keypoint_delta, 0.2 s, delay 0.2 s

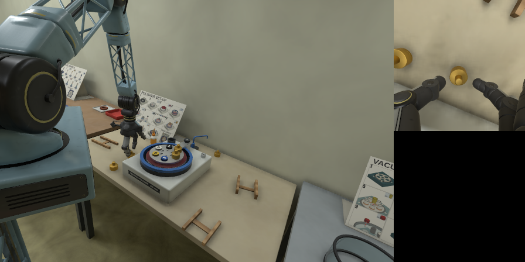R -293 577 935, 2 100 3, 11 -3 99, 51, tips 0 -38 176, 30 122 159, 0 36 178, -30 124 157. Base. Camera 630, 5 41 91, 99 -13 0

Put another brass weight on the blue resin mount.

R500526499500500513498501489t500506500i500502498m500493500r500500500 B500500500
